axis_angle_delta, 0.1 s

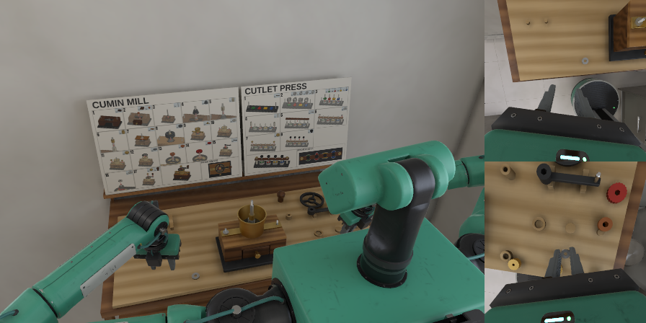R 488 -244 60, 25 7 -97, 26 -96 0, 18. L 414 358 164, 24 -8 -97, -30 -95 0, 40. Camera -290 343 932, 80 -23 -55, -27 -96 0

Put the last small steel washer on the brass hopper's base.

right position: 0.9 4.9 1.9; rotation: 0.67 0.50 0.55 0.1; gripper: 0.0
left position: 0.1 0.0 0.0; rotation: -0.45 -0.62 -0.64 0.1
